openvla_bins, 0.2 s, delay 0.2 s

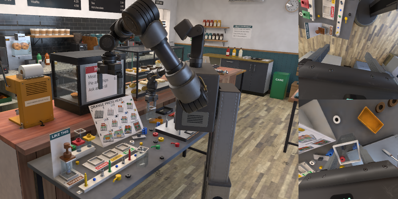R 17 79 2095, -4 96 29, 73 -17 66, 61. L -182 -49 1145, -4 96 29, 80 20 -56, 110. Base. Camera 856, 3 -96 -29

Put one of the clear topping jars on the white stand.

112 136 96 128 125 127 132 128 128 128 128 128 128 255 128 128 128
